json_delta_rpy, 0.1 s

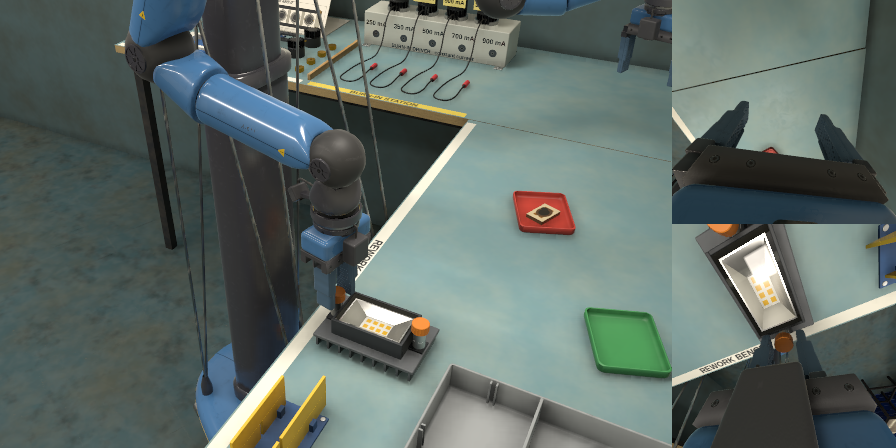R 220 -220 70, 0 0 -100, -13 -99 0, 34. L 456 548 204, 4 2 -100, 96 -28 4, 94. Base. Camera 634 -848 712, -45 69 -57, 83 55 0

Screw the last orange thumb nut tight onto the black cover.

{"right": {"rotation": {"roll": -0.2, "pitch": 0.0, "yaw": 11.7}}}
